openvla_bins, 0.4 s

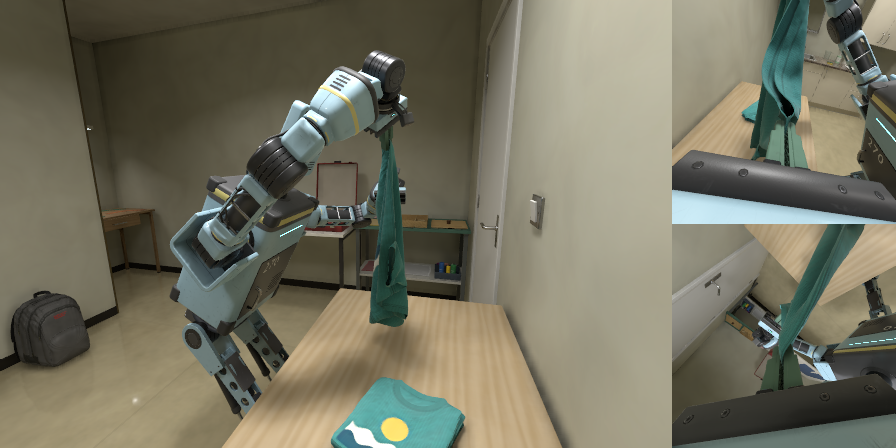R 136 -215 849, 16 54 83, -72 64 -28, 3. L 172 -57 1063, -25 47 -84, -96 -3 28, 3. Base. Camera 1346, -2 -98 -20

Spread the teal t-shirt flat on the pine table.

129 139 117 150 153 163 1 141 103 136 159 131 120 0 128 128 128
